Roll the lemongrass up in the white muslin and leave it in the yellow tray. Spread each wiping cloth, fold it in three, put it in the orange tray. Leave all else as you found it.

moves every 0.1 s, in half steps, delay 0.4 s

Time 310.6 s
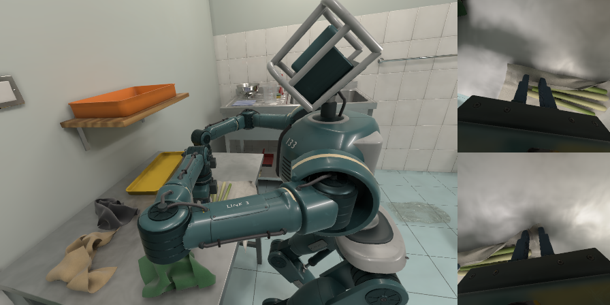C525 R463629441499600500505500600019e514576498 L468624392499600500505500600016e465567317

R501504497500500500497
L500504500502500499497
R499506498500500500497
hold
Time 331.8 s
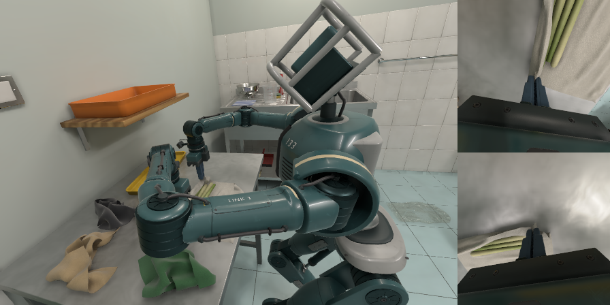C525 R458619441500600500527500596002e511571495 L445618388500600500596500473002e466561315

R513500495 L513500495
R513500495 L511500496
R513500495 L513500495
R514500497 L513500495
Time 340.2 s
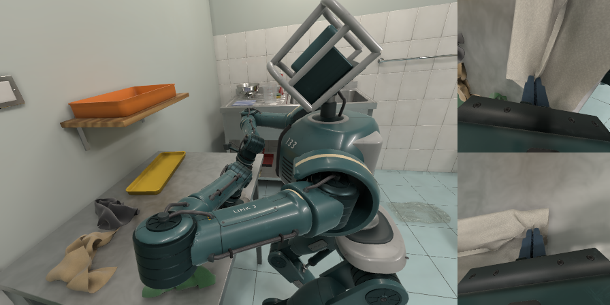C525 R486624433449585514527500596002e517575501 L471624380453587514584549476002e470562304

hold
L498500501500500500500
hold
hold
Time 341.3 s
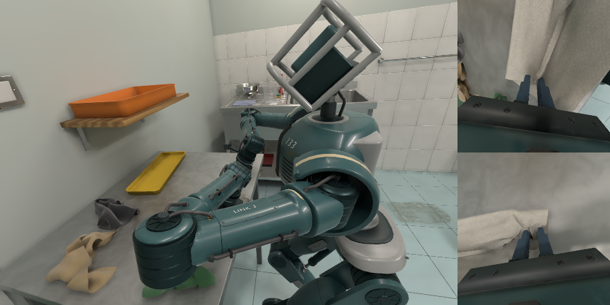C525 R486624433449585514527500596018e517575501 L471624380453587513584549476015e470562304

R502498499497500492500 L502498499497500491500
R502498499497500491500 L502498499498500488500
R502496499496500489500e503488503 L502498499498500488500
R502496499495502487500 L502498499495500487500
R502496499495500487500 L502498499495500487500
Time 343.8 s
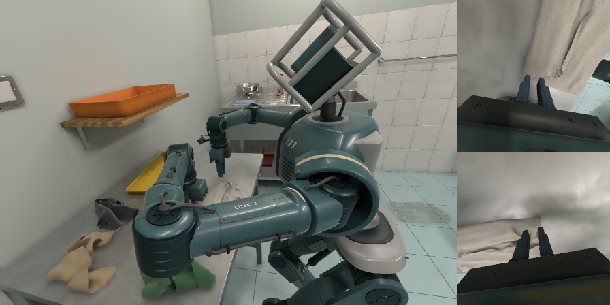C525 R479617441499600500527500596018e520571504 L457616381499600501596501473015e469558306

hold
hold
R500506500500500500494 L500506500500500500494
R503512501 L498514501
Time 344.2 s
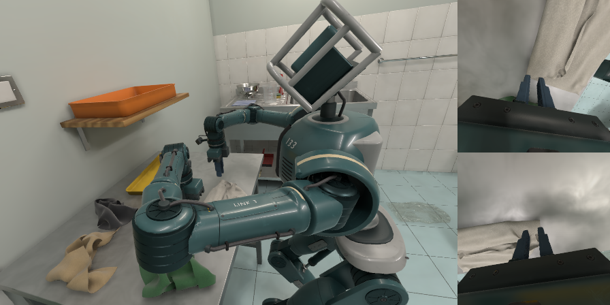C525 R478617442500600500527500596018e520571504 L456615381500600500596500473015e469558307

R503518501500500500495 L498520501500500500497
R503522501500500500496 L496522501
R503524503502500499497 L496524501498500501497
R503524503502500499497 L496524501
R503522503 L496522499
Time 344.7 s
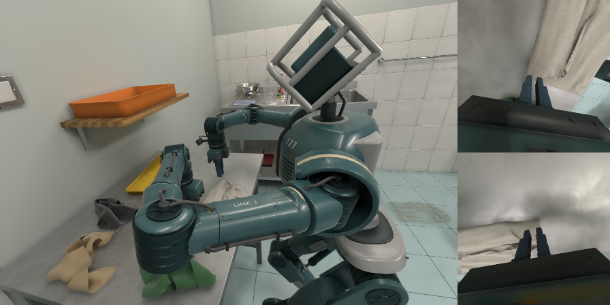C525 R478618442500600500527500596009e520573504 L456617381500600500596500473005e469559307

R503522501 L496522499
R501520502e503502501 L496520499
R501514502 L498516501
R501508502 L498510501
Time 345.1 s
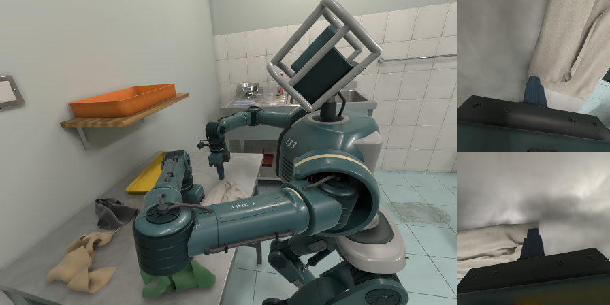C525 R479623442501600500527499596000e521575505 L455622382500600499596500473000e468562308

hold
hold
hold
hold
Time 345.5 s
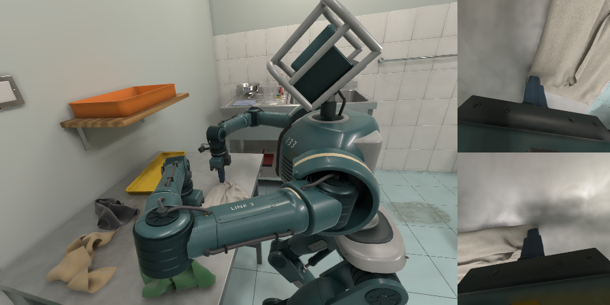C525 R479627443501600500527500596000e521576505 L454626381500600499596500473000e468563308

L500500500
R500502500 L500502500
R500504500 L500504500
hold
R500504500 L500502500
R500504500 L500502500
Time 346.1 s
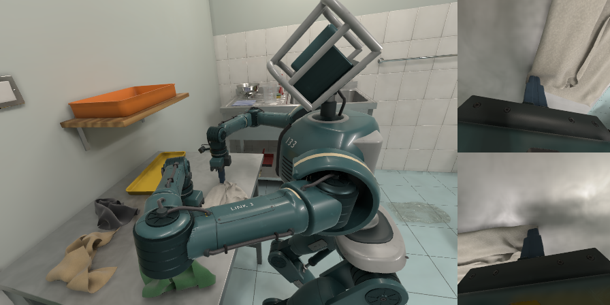C525 R479627443500600500527500596000e521576505 L454626381500600499596500473000e468563308

R500504500 L500504500
R500504500 L500504500
R498504501 L498504501
R496504501 L494504502
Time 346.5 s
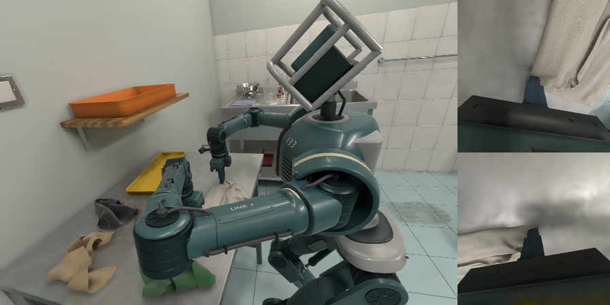C525 R479628443500600500527500596000e521576505 L454627381500600499596500473000e468563308

R492504503 L492502503
R491504503 L492502503
R491504503 L491502503
R489502504 L489502504
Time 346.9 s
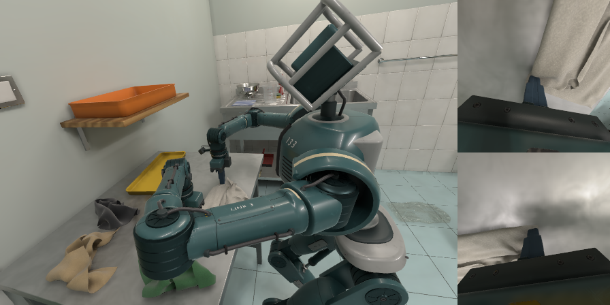C525 R479628443500600500527500596000e521576505 L454628382500600499596500473000e468564308

R487502505 L487502505
R487504505 L487502505
R487502505 L486502503
R487502505 L486502503
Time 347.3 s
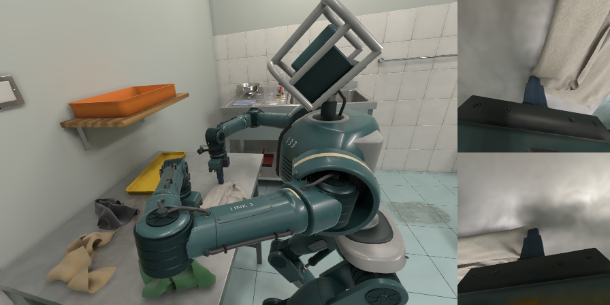C525 R477628443500600500527500596000e521576504 L452628382500600499596500473000e468564309

R484504503 L484502503
R484504503 L485502505
R485502505 L487502505
R485502505 L486502503
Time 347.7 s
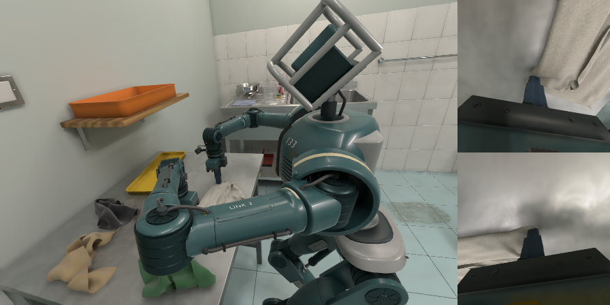C525 R474628444501600500527500596000e520576504 L449628383500600499596500473000e467564310

R485504505 L484502503
R485504505 L485502505
R485502505 L485504505
R487502505 L484504503
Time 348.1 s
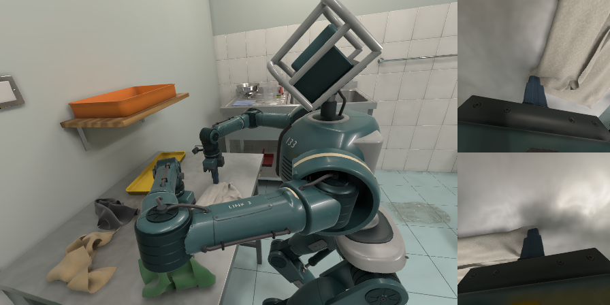C525 R471628445501600500527500596000e519576503 L446628384500600499596500473000e467564312

R487504505 L486502503
R484504503 L487502505
R484502503 L485504505
R485502505 L485504505
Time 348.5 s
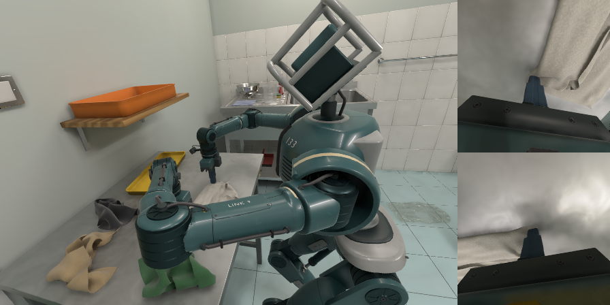C525 R468628446501600500527499596000e518576502 L443628385500600499596500473000e466565314

R485504505 L486502503
R485504505 L486502503
R485502505 L484504503
R487502505 L487502505
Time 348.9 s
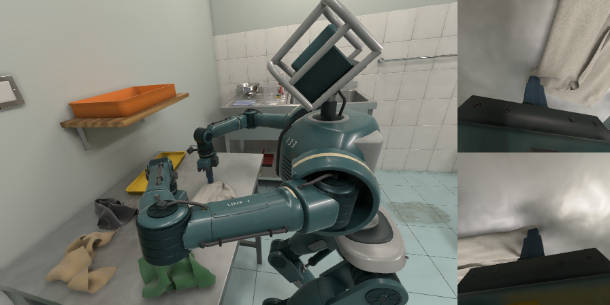C525 R465628446501600500527499596000e517576501 L440628386500600499596500473000e466565315

R486504503 L487502505
R488504502 L489502504
R491502503 L491502503
R492502503 L491502503
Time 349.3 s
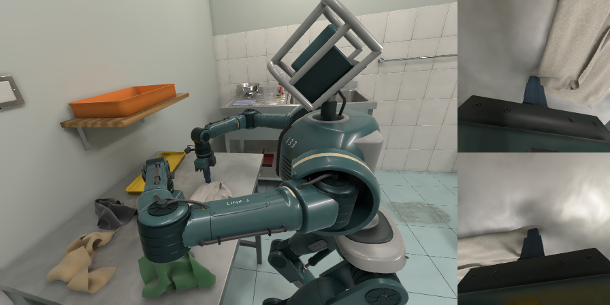C525 R462628447501600500527499596000e516576500 L437628386500600499596500473000e465565317

R492504503 L492502503501500502500
R494504502 L494502502
R496504501
hold
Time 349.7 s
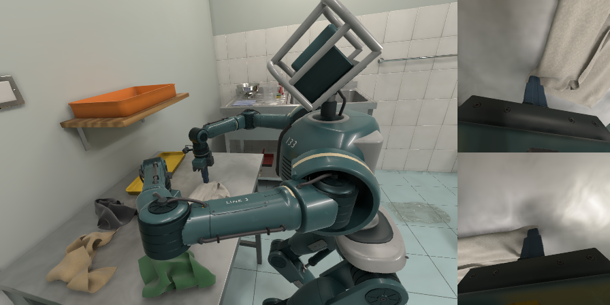C525 R460629448501600500527499596000e515576499 L435628387500600499596500473000e465566318

hold
hold
hold
hold
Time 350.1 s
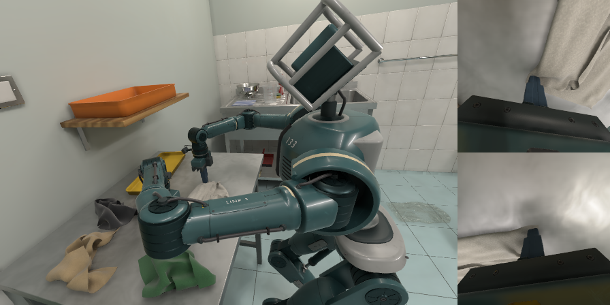C525 R460629448501600500527499596000e515576499 L435628387499600500596500473000e465566318

hold
R500490500498500501530 L498486501500500500530
R500476500 L500470500
R500462500 L504454499502500499500
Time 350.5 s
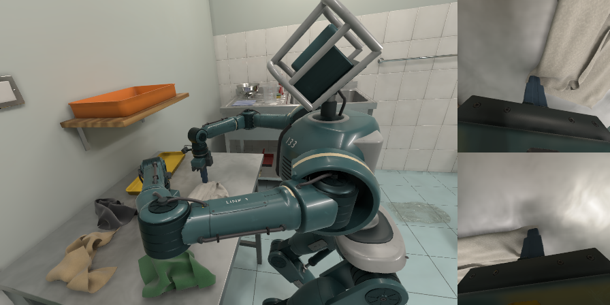C525 R460629448501600500527499596000e515576499 L435628387499600500596500473000e465566318

R502456495501498502500 L513452495
R509460484 L535466490
R519472468 L556482485
R524480458 L566492484499500498500
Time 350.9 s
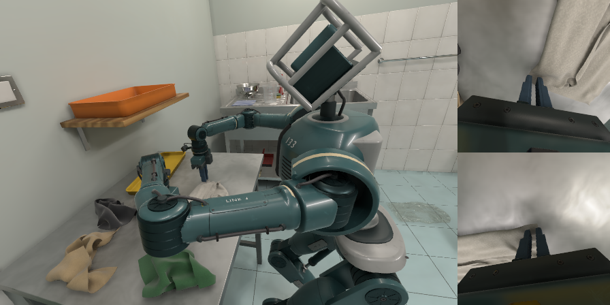C525 R460624448500600500527500596019e515575499 L435622387500600500596500473018e465563318

R526486453 L568492483
R528488452 L570492482e512488468
R528488452 L569494481
R529486454 L568496481
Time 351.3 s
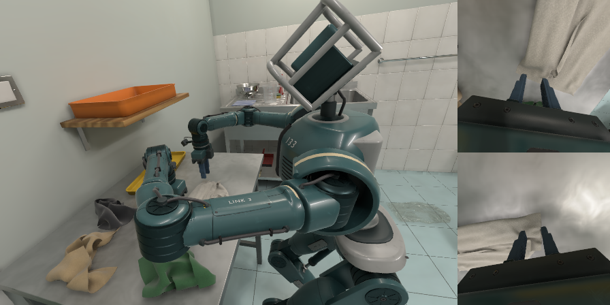C525 R463617442499600500526500596030e514572498 L445617384500600500596500473030e467561312

R526488457 L560494484
R519492464 L549496488
R514494474 L537496491
R508496487 L520498495
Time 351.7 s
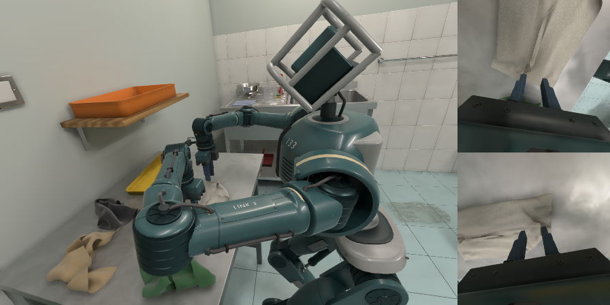C525 R469614432499600500527500596030e511571495 L460615381500600500596500473030e470560306

hold
hold
hold
hold
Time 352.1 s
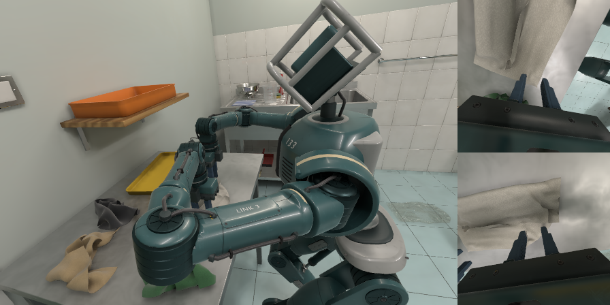C525 R473613427499600500527500596030e509570492 L468615379500600500596500473030e471559303

R500504500499500498496 L500502500500494500497
R502506499499502498500 L500502500500486500497
R502506499e504494505 L501502497500482500500
R503506501e503496503 L501504497500478500500e502494499
R503506501 L501504497500474500500
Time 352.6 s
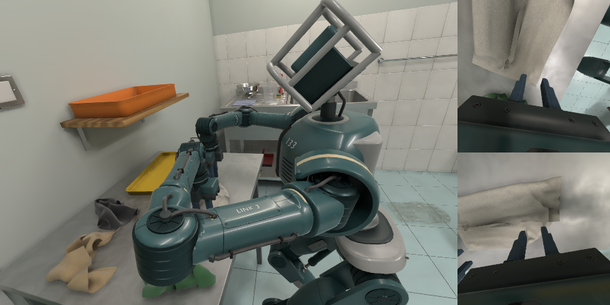C525 R472613427499600500527500596030e509571492 L468615379501600500596500474030e471559303

R504510501500502500500 L500504500500472500500
R504512501 L499504498500470500500
R504512501500502500500 L501504497500466500500
R504510501500502500500 L501506497500464500500
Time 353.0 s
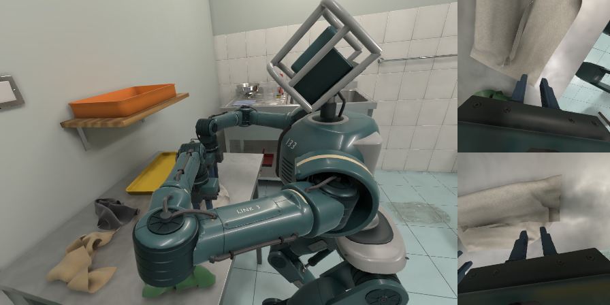C525 R473614427500600500527500596026e509570492 L468615378500600500599500488027e471558303

R506510500500504500500 L501506497500466500500
R506512500 L501506497500466500500
R504512501500502500500 L501504497500464500500
R504512501 L501504497500464500500
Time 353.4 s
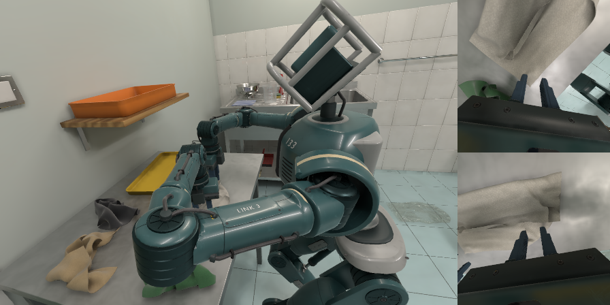C525 R474617427500600500529500596026e509572493 L468616378500600500599500512027e471559302

R504512501500502500500 L501504497500466500500e502494499
R504512501 L501506497500466500500
R504510501500502500500 L499506498500464500500
R503510501 L501506496500464500500
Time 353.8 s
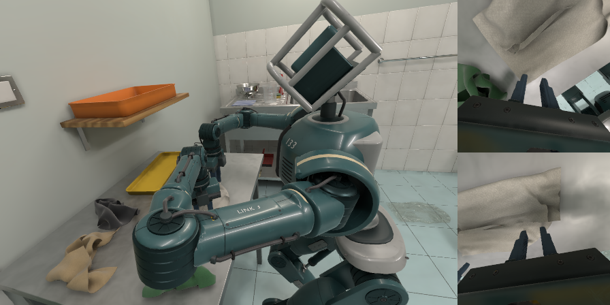C525 R475619427500600500531500595026e510573494 L468617377500600500593500537027e471559302

R500512500 L501504496500464500500
R500512500 L501504497500466500500
R500512500 L501506497500466500500
R500512500 L501506497500464500500
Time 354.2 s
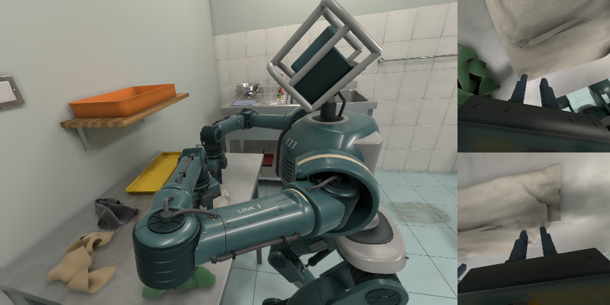C525 R476621427500600500532500595026e510574494 L469619377500600500580500560027e472559301

R500512500 L501504497500464500500e502494499
R500512500 L501504497500468500500
R500510500 L499506498500474500500
R500508500 L499514498500480500500
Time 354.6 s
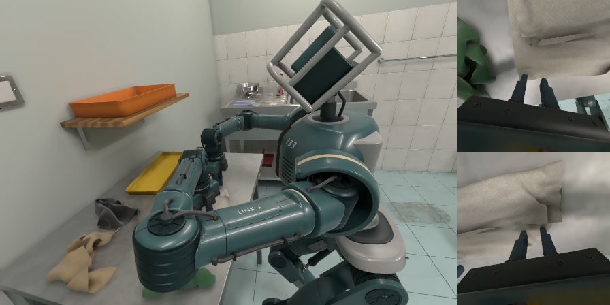C525 R476624427500600500532500595026e511576494 L469620376500600500561500579027e472559301

R500506500 L500524500500488500500
R500506500 L500530500500494500500
R500504500 L500530500
R500502500 L500520500
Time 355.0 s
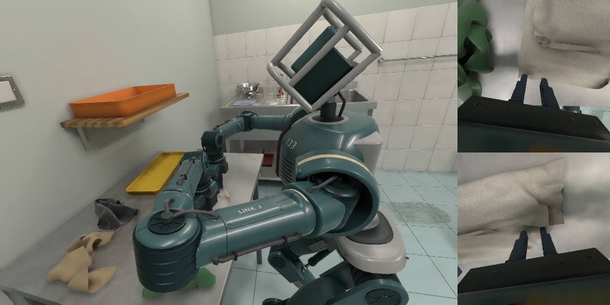C525 R476626427500600500532500595026e511577494 L469621376500600500542500591027e472559301

hold
hold
hold
R500502500
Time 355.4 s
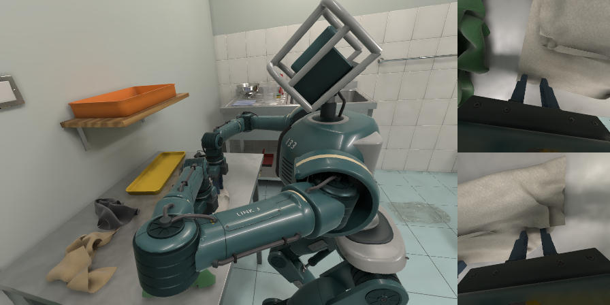C525 R476627427500600500532500595026e511577494 L469627375500600500538500592027e471562301

R500504500 L500502500
R500506500
L500504500
R500504500 L500504500
R500506500 L500504500
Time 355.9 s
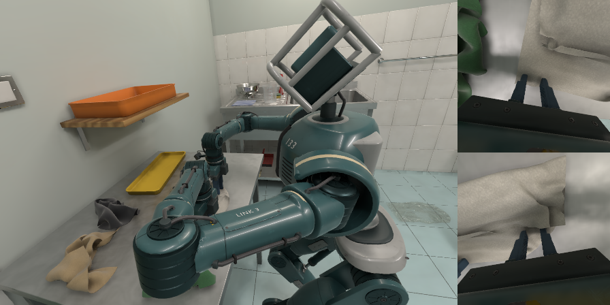C525 R476628427500600500532500595026e511578494 L469627375500600500538500592027e471562301

R500506500 L500506500
hold
L500504500
hold
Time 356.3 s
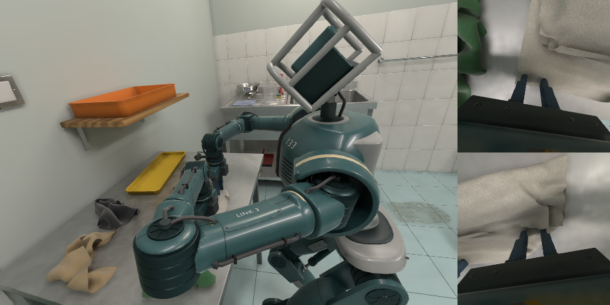C525 R476628427500600500532500595026e511578494 L469628376500600500538500592027e471562301

R500506500499500498500
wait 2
R501506502500500500494
R504506511
R508506523500500500494
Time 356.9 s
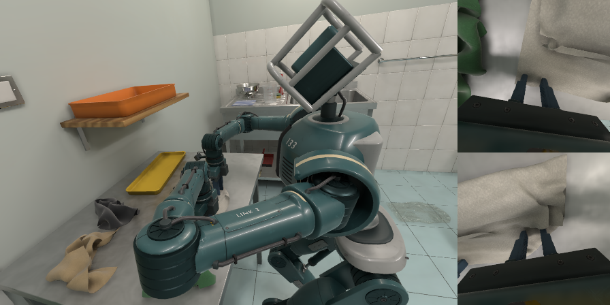C525 R476628427500600500532500595026e511578494 L469628376500600500538500592027e471562301

R506504519499500498494
R503504509499500498494 L500502500
R499506503500502500495
R500506500500500500497 L500504500
